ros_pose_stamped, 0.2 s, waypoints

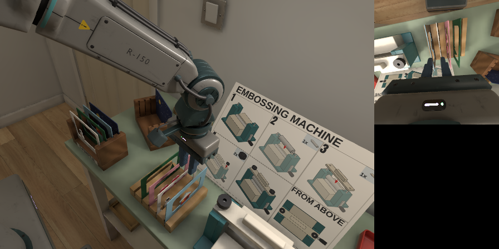R 483 -123 175, 1 1 -100, -3 100 1, 20. Camera 226 -351 608, 54 51 -66, 74 -67 8
pose: {position: {x: 0.4834, y: -0.1232, z: 0.1750}, orientation: {x: -0.016, y: 1.000, z: 0.004, w: 0.005}}
gripper: {position: 0.0199}

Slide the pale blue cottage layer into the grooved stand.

pose: {position: {x: 0.4754, y: -0.1386, z: 0.1549}, orientation: {x: -0.051, y: 0.999, z: 0.000, w: 0.004}}
